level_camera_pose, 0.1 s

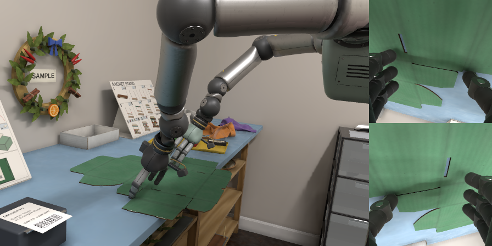R -1 362 1196, -47 88 -9, -20 -20 -96, 86, tips 0 -53 145, 23 51 147, 0 51 147, -23 51 147. L -91 362 914, -33 88 35, -40 20 -89, 85, tips 0 52 145, 23 -50 146, 0 -51 146, -23 -51 146. Base. Camera 391, 2 18 98, 100 -8 0
R500590549453588491480480404086t500500500i500500500m500500500r500500500 L477590478467588535460520411085t500500500i500500500m500500500r500500500 B500500500

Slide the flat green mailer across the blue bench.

R499589550453587490479477405085t500501500 L478590479467588535460520411086t500501500
